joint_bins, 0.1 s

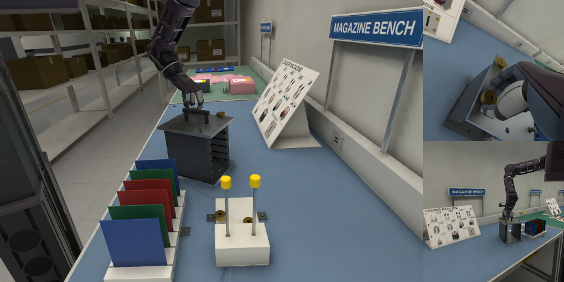R joints 82 -10 -140 93 -107 80 -3, 379 1 182, 0 0 -100, 46 -89 0, 22, tips 12 21 105, 20 56 106, 5 55 106, -9 33 55, -18 33 50. Torso joints 929. Base. Camera 78 -677 415, 43 80 -43, 87 -49 -6

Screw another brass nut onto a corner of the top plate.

126 127 131 118 143 130 137 23 128 131 128 128 130 128 128 130 127 128 128 128 128 128 128 128 128 128 128
